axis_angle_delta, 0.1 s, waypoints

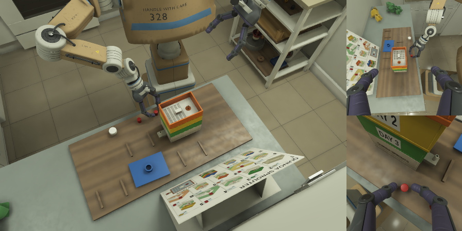R 399 -168 41, 40 35 -85, 66 -75 0, 28, tips 0 -23 146, 0 22 146. L 427 61 403, 11 -65 -75, -99 -16 0, 112, tips 0 65 146, 0 -64 147. Base. Camera 960 -238 988, -47 13 -87, 27 96 -1

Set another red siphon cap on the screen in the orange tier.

right position: 0.0 0.0 -0.8; rotation: 0.68 0.70 -0.21 0.3; gripper: 2.8; thumb: 0.0 0.0 0.0; index: 0.0 0.0 0.0
left position: 0.0 0.1 0.0; rotation: -1.00 0.09 -0.01 0.7; gripper: 11.3; index: 0.0 0.0 0.0
base: 0.0 0.1 0.0
